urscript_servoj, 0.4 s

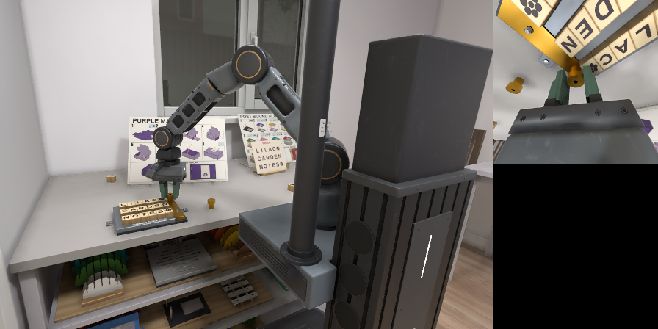R joints -45 35 99 1 46 -104, 394 339 790, -1 1 -100, 53 85 0, 26. Torso joints 388. Base. Camera -453 525 1119, 85 -47 -26, -48 -88 3
servoj([-0.7878, 0.6157, 1.7287, 0.0155, 0.7989, -1.8083])
rq_move(183)
set_torso([0.388])
set_base([0.000, 0.000, 0.0000])

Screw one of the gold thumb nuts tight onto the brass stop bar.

servoj([-0.7913, 0.6183, 1.7247, -0.0004, 0.8077, -0.9691])
rq_move(200)
set_base([0.000, 0.000, -0.0002])
